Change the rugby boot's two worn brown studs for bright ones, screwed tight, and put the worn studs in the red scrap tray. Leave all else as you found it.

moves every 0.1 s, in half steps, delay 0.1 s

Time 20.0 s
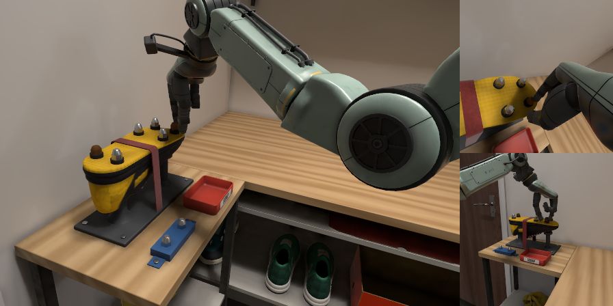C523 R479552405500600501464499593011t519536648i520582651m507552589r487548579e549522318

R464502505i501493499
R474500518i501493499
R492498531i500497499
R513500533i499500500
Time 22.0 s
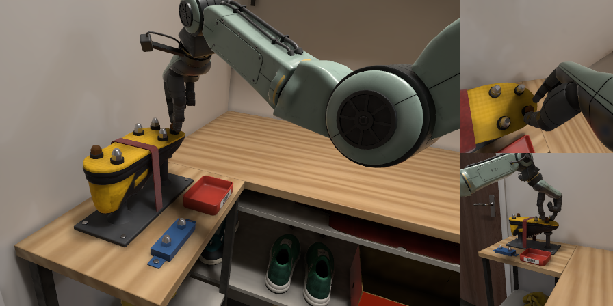C523 R477552410500600500463500593013t521532649i521576650m507552589r487548579e547517322

R511500492t499503499
Rt501500500
Rt501498501
hold
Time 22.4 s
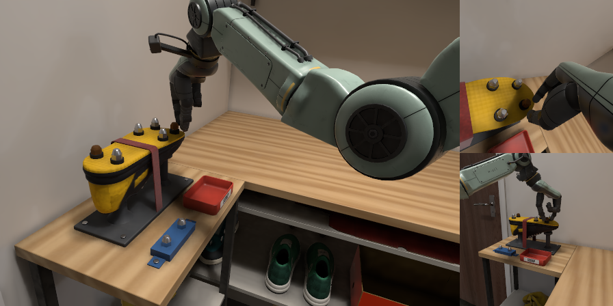C523 R480552409500600500463500593008t519537648i521576650m507552589r487548579e549520320

R492500497500508500500t500498500i499502500
R477500491500524500500
R474500489500540500500
R485502494500556498500
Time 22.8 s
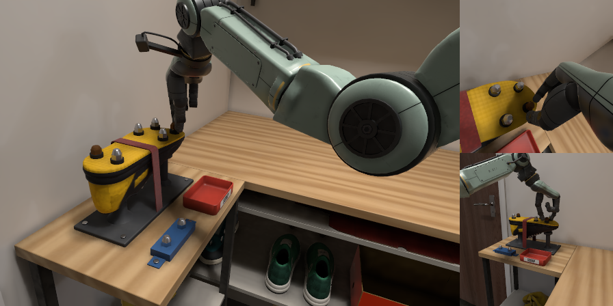C523 R477552408500600500476500597011t519535649i521577650m507552589r487548579e547519320

R496500499500566498500
R500498500500566500500
R502500500500562500500
R502500500500556498500
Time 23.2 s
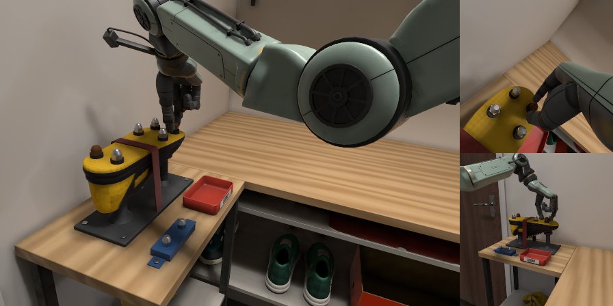C523 R476552407499600500524501597011t519534649i521577650m507552589r487548579e537512320

R498498500500552498500
R498498500500542498500
R500500500500522498500
hold
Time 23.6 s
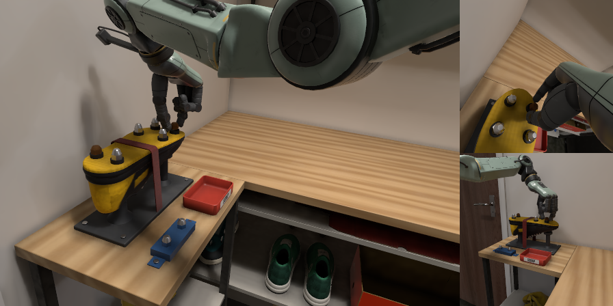C523 R476552407500600500556500583011t519534649i521577650m507552589r487548579e528499324

hold
hold
hold
R500498500500498500500t500502500
R500498502t500505500i500497500
